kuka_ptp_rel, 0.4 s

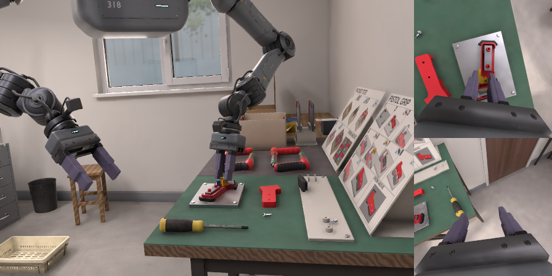R joints -6 65 -52 125 4 -29 -136, 340 -194 158, 58 40 -71, 57 -82 0, 68. L joints -10 56 -54 120 -23 -43 -151, 193 172 61, 16 -29 -94, -89 -46 0, 23. Torso joints 578. Base. Camera 1081 -295 350, -89 42 -17, 44 90 -6

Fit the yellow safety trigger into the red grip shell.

L: PTP_REL {A1 0.12, A2 -1.68, A3 -0.99, A4 -3.43, A5 2.10, A6 1.43, A7 -2.58}
L: GRIP(17.1)
